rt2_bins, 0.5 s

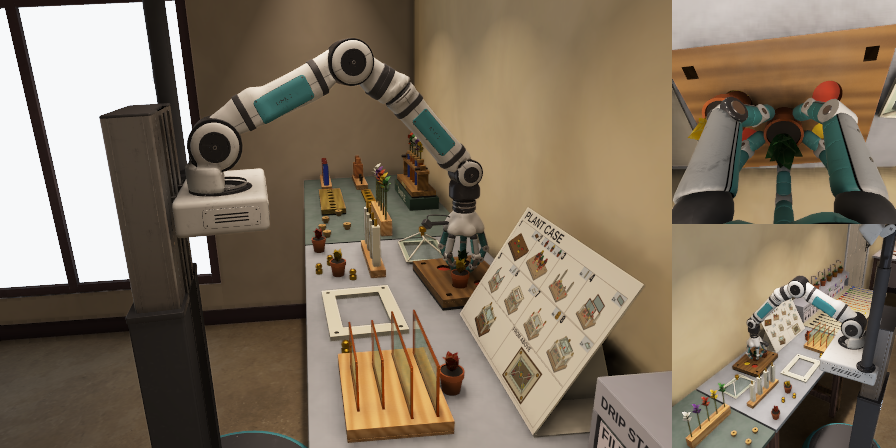R 672 26 886, 0 0 -100, 87 50 0, 46, tips 0 -31 147, 29 -10 147, 19 25 147, -19 25 146, -30 -10 147. Base. Camera 159 -1187 1430, 14 94 -31, 99 -16 -5

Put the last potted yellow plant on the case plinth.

0 128 128 141 128 128 128 169 128 128 128 129 127 128 129 129 128 127 129 128 127 127 128 128 128 128
